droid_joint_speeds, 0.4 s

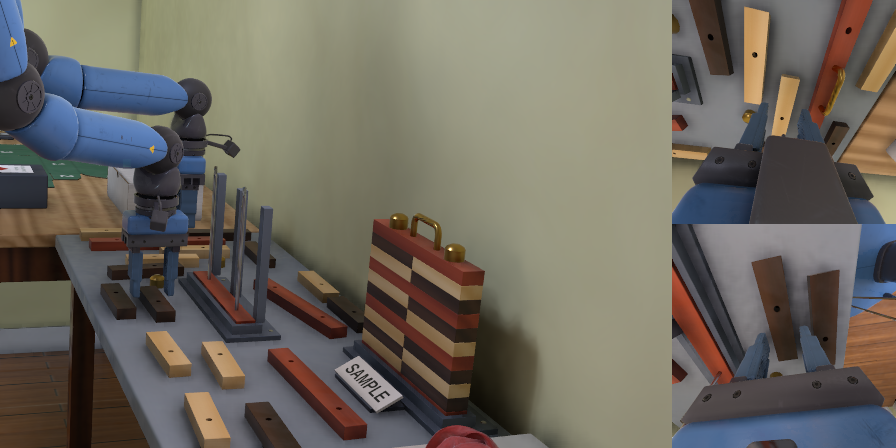R joints -37 15 63 0 -78 -55, 423 42 27, 0 0 -100, -100 -3 0, 44. L joints 11 19 66 0 -85 167, 536 306 76, 0 0 -100, 3 100 0, 44. Torso joints 831. Base. Camera 84 -1489 520, 38 90 -23, 93 -37 9

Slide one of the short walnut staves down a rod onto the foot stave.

[0.00, 0.01, -0.07, 0.00, 0.05, 0.00, 0.53, 0.00, 0.00, 0.00, 0.00, 0.00, 0.00, 0.53, 0.000, 0.000, 0.000, 0.000]
